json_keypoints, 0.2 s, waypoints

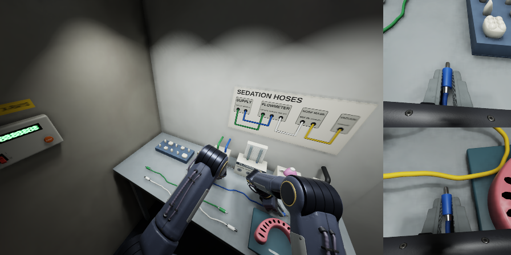R 545 -195 16, 0 -70 -72, -100 1 0, 14. L 549 323 16, 0 84 -54, 100 -1 0, 14. Base. Camera 53 44 717, 74 41 -53, 48 -88 0
{"right": {"points": [545.6, -111.2, 102.4, 562.3, -194.9, 16.3, 528.1, -194.6, 16.3]}, "left": {"points": [548.3, 221.9, 81.1, 565.9, 322.7, 16.1, 531.8, 322.9, 16.2]}, "base": [0.0, 0.0, 0.000]}

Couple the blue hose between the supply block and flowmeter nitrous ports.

{"right": {"points": [541.6, -111.4, 109.9, 551.4, -194.8, 23.6, 531.1, -194.7, 23.6]}, "left": {"points": [543.8, 221.5, 88.3, 554.7, 322.4, 23.3, 534.3, 322.5, 23.4]}}
